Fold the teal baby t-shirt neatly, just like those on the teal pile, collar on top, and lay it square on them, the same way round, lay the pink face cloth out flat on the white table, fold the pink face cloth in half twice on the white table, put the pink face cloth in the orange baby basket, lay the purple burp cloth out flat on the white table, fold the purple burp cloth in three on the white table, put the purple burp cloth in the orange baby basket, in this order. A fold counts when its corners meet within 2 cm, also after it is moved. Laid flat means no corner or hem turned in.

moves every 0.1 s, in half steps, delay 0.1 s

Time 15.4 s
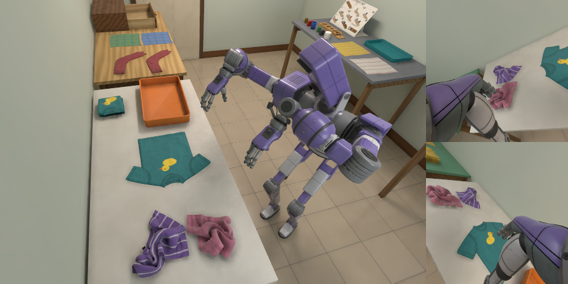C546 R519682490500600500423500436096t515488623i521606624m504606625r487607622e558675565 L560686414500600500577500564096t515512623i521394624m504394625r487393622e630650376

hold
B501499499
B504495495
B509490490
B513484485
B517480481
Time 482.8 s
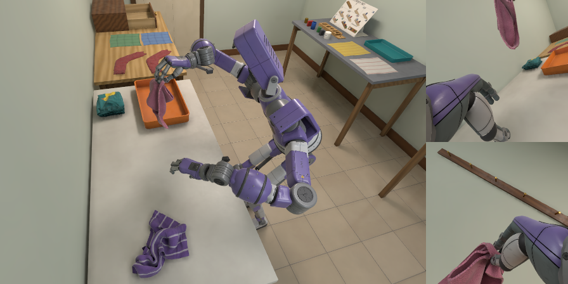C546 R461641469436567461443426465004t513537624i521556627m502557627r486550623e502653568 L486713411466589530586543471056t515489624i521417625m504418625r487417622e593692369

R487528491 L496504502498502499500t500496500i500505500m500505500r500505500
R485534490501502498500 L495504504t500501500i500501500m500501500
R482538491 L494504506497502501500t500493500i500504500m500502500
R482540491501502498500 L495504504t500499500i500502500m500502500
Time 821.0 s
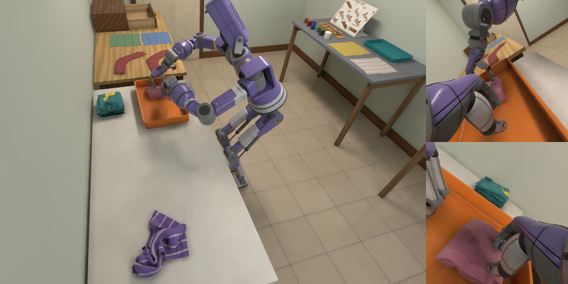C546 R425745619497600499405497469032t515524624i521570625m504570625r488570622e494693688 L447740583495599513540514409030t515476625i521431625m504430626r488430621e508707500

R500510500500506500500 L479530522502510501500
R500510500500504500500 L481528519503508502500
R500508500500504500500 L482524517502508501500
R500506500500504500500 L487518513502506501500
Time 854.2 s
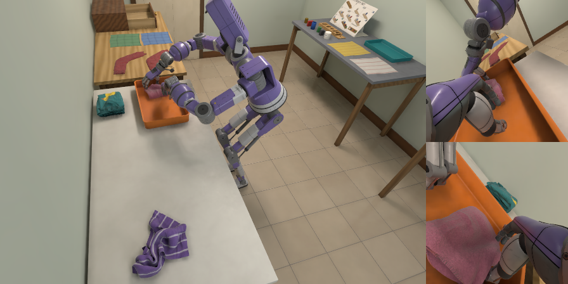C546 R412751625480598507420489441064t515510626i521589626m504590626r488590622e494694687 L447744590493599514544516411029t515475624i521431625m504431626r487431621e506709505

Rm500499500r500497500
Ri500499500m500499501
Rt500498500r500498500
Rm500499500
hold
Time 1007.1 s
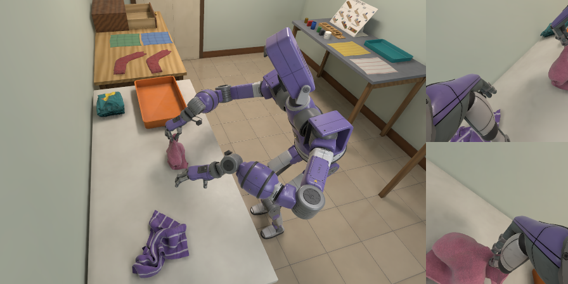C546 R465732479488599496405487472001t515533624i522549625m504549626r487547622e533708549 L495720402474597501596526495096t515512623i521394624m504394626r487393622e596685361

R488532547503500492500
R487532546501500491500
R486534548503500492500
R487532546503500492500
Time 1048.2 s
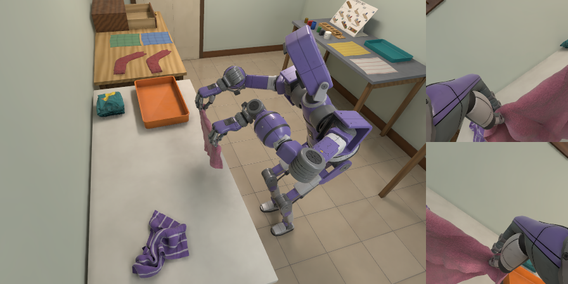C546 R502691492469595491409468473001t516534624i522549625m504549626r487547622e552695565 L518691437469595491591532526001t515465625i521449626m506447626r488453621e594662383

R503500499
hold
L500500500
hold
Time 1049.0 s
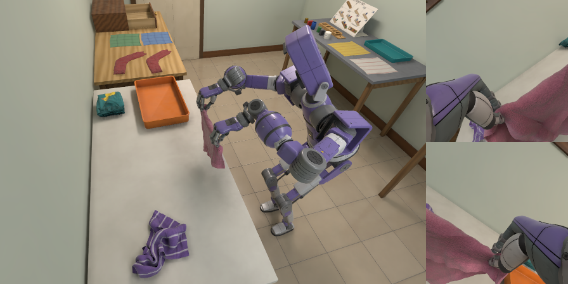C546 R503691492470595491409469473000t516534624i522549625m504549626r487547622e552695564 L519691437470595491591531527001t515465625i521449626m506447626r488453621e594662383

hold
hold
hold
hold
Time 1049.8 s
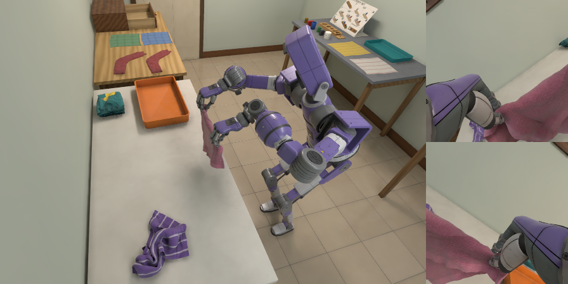C546 R503691492470595491409469473000t516534624i522549625m504549626r487547622e552695564 L519691437470595491591531527001t515465625i521449626m506447626r488453621e594662383

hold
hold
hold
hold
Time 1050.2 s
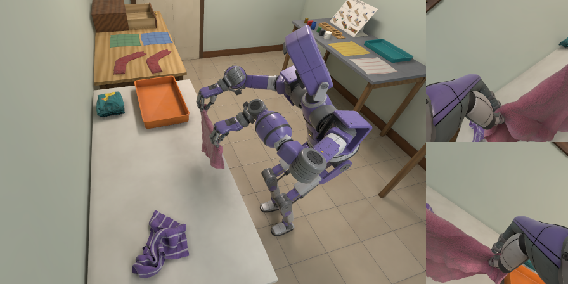C546 R503691492470595491409469473000t516534624i522549625m504549626r487547622e552695564 L519691437470595491591531527001t515465625i521449626m506447626r488453621e594662383

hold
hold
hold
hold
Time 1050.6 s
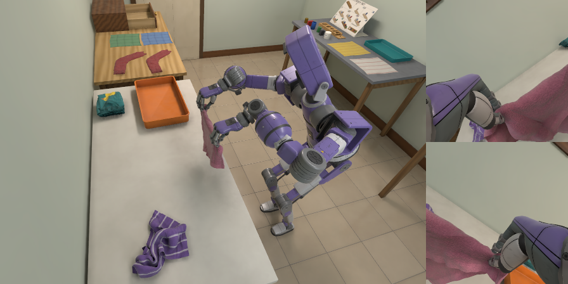C546 R503691492470595491409469473000t516534624i522549625m504549626r487547622e552695564 L519691437470595491591531527001t515465625i521449626m506447626r488453621e594662383

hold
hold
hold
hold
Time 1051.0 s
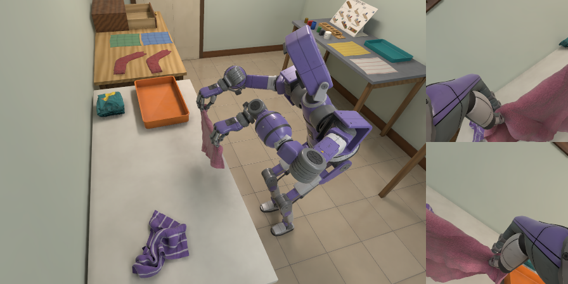C546 R503691492470595491409469473000t516534624i522549625m504549626r487547622e552695564 L519691437470595491591531527001t515465625i521449626m506447626r488453621e594662383

R491512496501500496500 L492512497501500496500
R483526494502500494500 L482526495502500494500
R477534492503498492500 L477534492503498492500
R478530493502498494500 L478530493502498494500
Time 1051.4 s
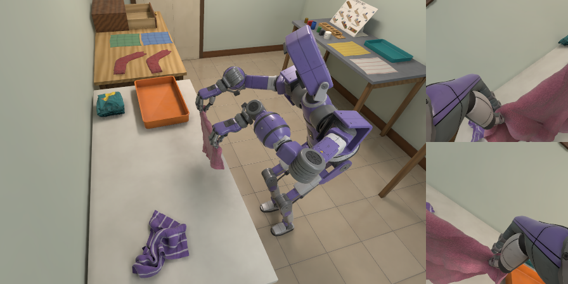C546 R501694491472596492408471473000t516534624i522549625m504549626r487547622e552696564 L517694437472596492592529527001t515465625i521449626m506447626r488453621e594664383

R488518497501500496500 L488518497501500496500
R496508499
L500500500
hold
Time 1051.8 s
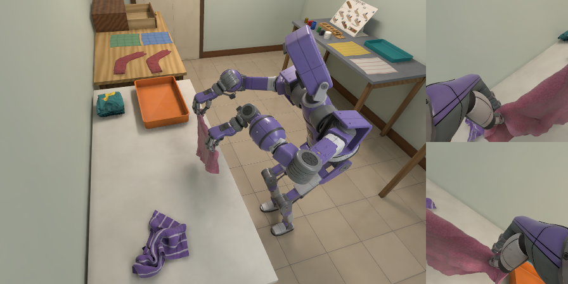C546 R499698490476597492407474473000t516534624i522549625m504549626r487547622e552697562 L515698436476597492593526527001t515465625i521449626m506447626r488453621e592666384

hold
hold
hold
hold
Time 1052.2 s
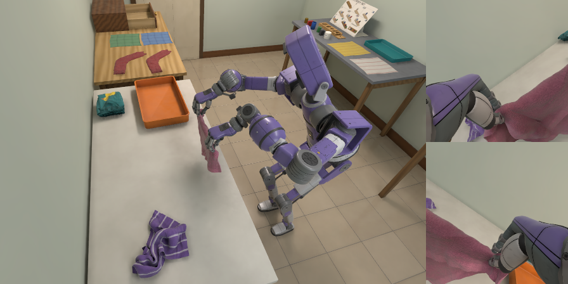C546 R499698490476597492407474473000t516534624i522549625m504549626r487547622e552697562 L515698436475597492593526527001t515465625i521449626m506447626r488453621e592666384

B507500500
B520499499
B535499499
L492506497 B545499498
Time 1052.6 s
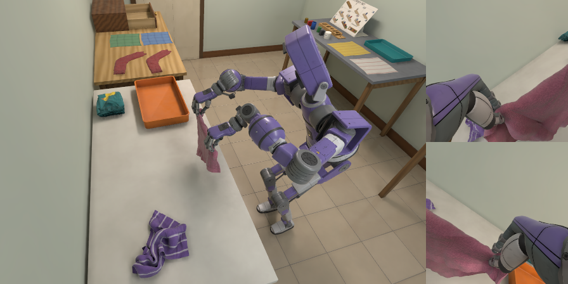C546 R497697490475597492407474473000t516534624i522549625m504549626r487547622e549697562 L513697436475596492593526527001t515465625i521449626m506447626r488453621e589666383

B544499498
B533499499
B515499500
hold
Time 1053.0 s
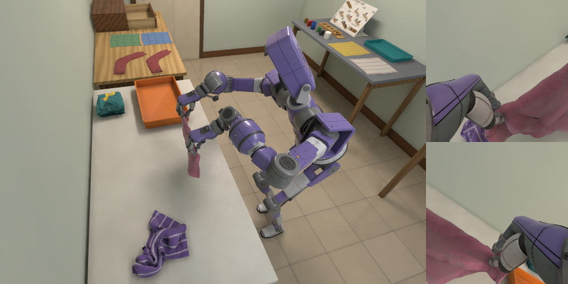C546 R478699486476597493407475473000t516534624i522549625m504549626r487547622e533697558 L494699431476597493593525527001t515465625i521449626m506447626r488453621e572666379

hold
hold
hold
hold
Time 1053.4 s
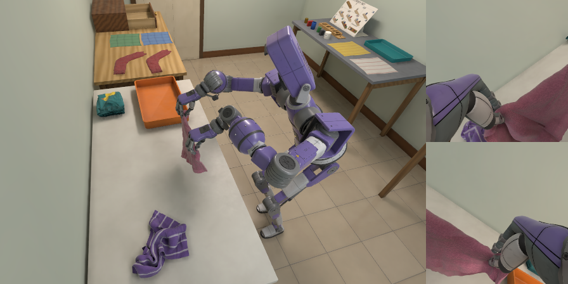C546 R479698486475597492407474473000t516534624i522549625m504549626r487547622e533697558 L495698432475597492593526527001t515465625i521449626m506447626r488453621e572666379

hold
hold
hold
hold
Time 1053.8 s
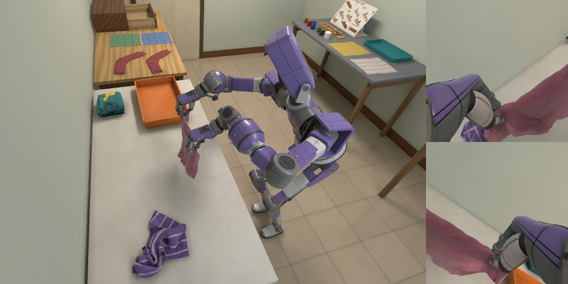C546 R479698486475597492407474473000t516534624i522549625m504549626r487547622e533697558 L494698432475597492593526527001t515465625i521449626m506447626r488453621e572666379

hold
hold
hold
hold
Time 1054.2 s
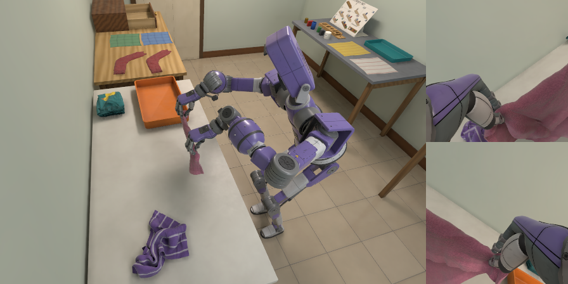C546 R479698486475597492407474473000t516534624i522549625m504549626r487547622e532697558 L494698432475597492593526527001t515465625i521449626m506447626r488453621e572666379

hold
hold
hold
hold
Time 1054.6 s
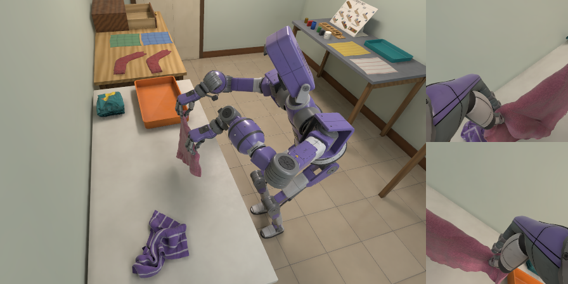C546 R479698486475597492407474473000t516534624i522549625m504549626r487547622e532697558 L494698432475597492593526527001t515465625i521449626m506447626r488453621e572666379

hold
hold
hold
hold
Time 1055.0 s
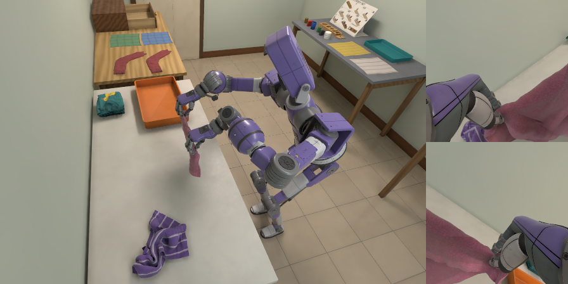C546 R479698486475597492407474473000t516534624i522549625m504549626r487547622e532697558 L494698432475597492593526527001t515465625i521449626m506447626r488453621e572666379

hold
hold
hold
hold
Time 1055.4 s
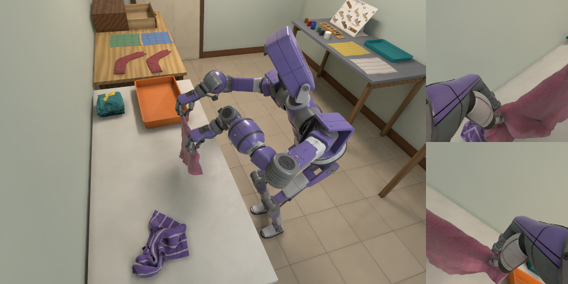C546 R479698486475597492407474473000t516534624i522549625m504549626r487547622e532697558 L494698432475597492593526527001t515465625i521449626m506447626r488453621e572666379

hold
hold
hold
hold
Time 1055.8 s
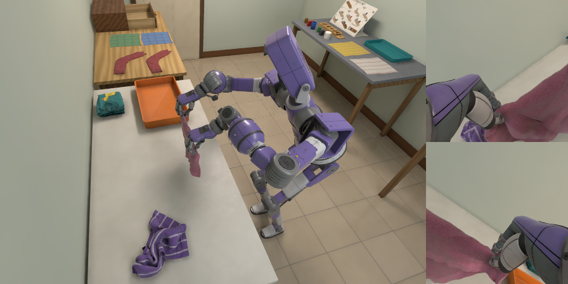C546 R479698486475597492407474473000t516534624i522549625m504549626r487547622e532697558 L494698432475597492593526527001t515465625i521449626m506447626r488453621e572666379

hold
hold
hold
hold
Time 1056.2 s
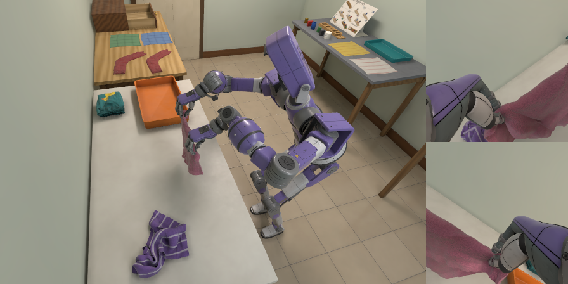C546 R479698486475597492407474473000t516534624i522549625m504549626r487547622e532697558 L494698432475597492593526527001t515465625i521449626m506447626r488453621e572666379

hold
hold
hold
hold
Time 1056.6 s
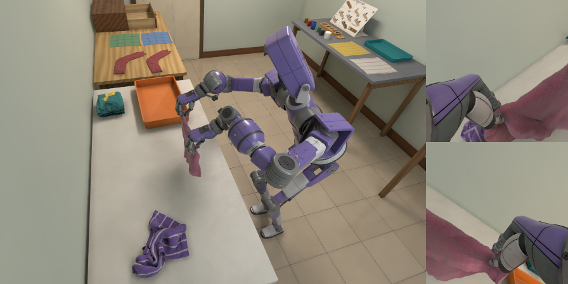C546 R479698486475597492407474473000t516534624i522549625m504549626r487547622e532697558 L494698432475597492593526527001t515465625i521449626m506447626r488453621e572666379

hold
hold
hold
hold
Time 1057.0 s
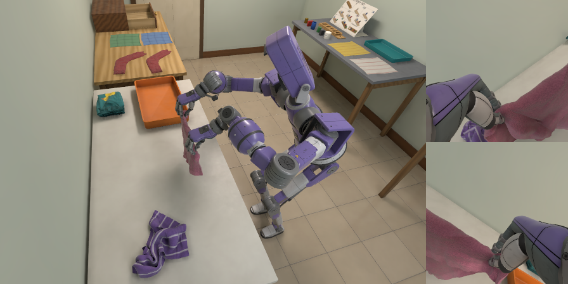C546 R479698486475597492407474473000t516534624i522549625m504549626r487547622e532697558 L494698432475597492593526527001t515465625i521449626m506447626r488453621e572666379

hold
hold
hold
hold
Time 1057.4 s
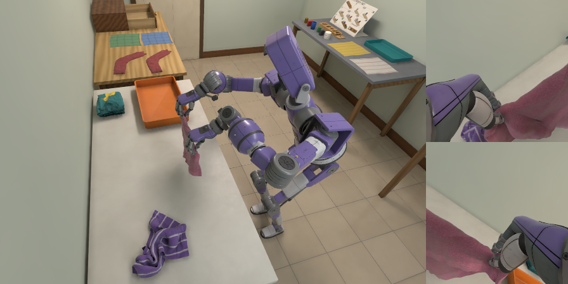C546 R479698486475597492407474473000t516534624i522549625m504549626r487547622e532697558 L494698432475597492593526527001t515465625i521449626m506447626r488453621e572666379

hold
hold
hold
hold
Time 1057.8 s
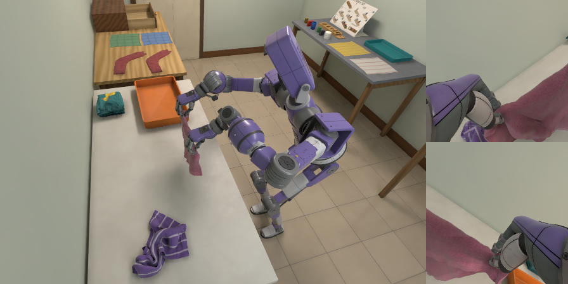C546 R479698486475597492407474473000t516534624i522549625m504549626r487547622e532697558 L494698432475597492593526527001t515465625i521449626m506447626r488453621e572666379

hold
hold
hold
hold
